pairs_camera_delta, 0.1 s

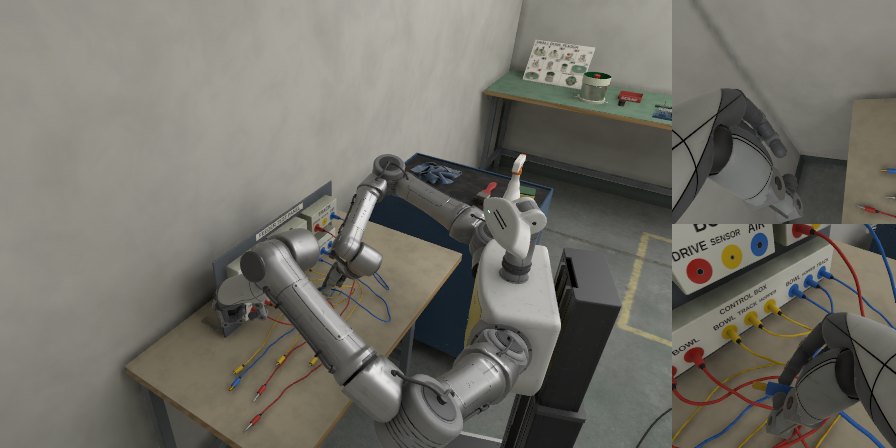R -39 208 1580, -57 76 32, 5 -36 93, 1, tips 18 38 122, 19 62 124, 7 49 68, -11 46 60. L -187 189 1010, -1 73 68, 100 -2 5, 10, tips 17 -32 122, 18 -70 124, 7 -47 80, -11 -43 71. Base. Camera 1171, 1 -84 -54

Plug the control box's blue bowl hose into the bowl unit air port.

R: position x=-3 y=-38 z=+23 rotation rx=-2.5 ry=+7.5 rz=+5.3 grip=-1 thumb thumb_x=+0 thumb_y=+7 thumb_z=-2 index index_x=+1 index_y=-7 index_z=-4 ring ring_x=+0 ring_y=+0 ring_z=+0 | L: position x=+0 y=+0 z=+0 rotation rx=-0.1 ry=+0.0 rz=+0.0 grip=-1 thumb thumb_x=+0 thumb_y=+0 thumb_z=+0 index index_x=+0 index_y=+0 index_z=+0 middle middle_x=+0 middle_y=+0 middle_z=+0 ring ring_x=+0 ring_y=+0 ring_z=+1 | base forward=+0 left=+0 turn_left=+0.0
